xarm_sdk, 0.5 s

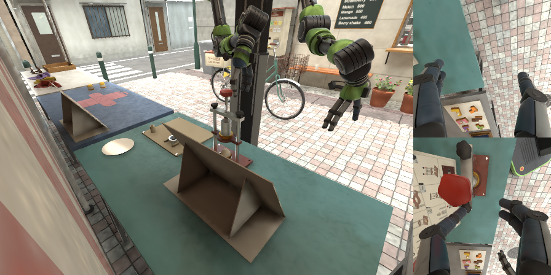R 626 -41 1127, -1 0 -100, -90 44 0, 58, tips 0 -37 145, 12 38 147, -12 38 146. L 662 327 1030, 0 -1 -100, -58 82 0, 126, tips 0 75 145, 12 -74 147, -12 -74 147. Base. Camera 1359 -36 1358, -84 -17 -52, -17 98 -4
right.set_servo_cartesian([625.6, -41.2, 1126.5, 179.8, -0.4, -116.3])
right.set_gripper_position(388)
right.move_thumb(0.0, -37.1, 145.4)
right.move_index(11.5, 37.7, 146.7)
right.move_middle(-11.5, 37.6, 146.5)
left.set_servo_cartesian([662.5, 326.7, 1029.6, -179.9, -0.4, -144.8])
left.set_gripper_position(850)
left.move_thumb(0.0, 75.2, 145.4)
left.move_index(11.5, -74.1, 146.5)
left.move_middle(-11.5, -74.1, 146.5)
base.move(0.0, 0.0, 0.0)

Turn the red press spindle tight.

right.set_servo_cartesian([633.7, -48.0, 1128.1, 179.7, 0.0, -115.5])
right.set_gripper_position(400)
right.move_thumb(0.0, -38.7, 145.3)
right.move_index(11.5, 37.4, 146.7)
right.move_middle(-11.5, 37.4, 146.5)
left.set_servo_cartesian([660.0, 324.5, 1031.7, -179.9, -0.3, -144.8])
base.move(0.0, -0.4, 0.0)
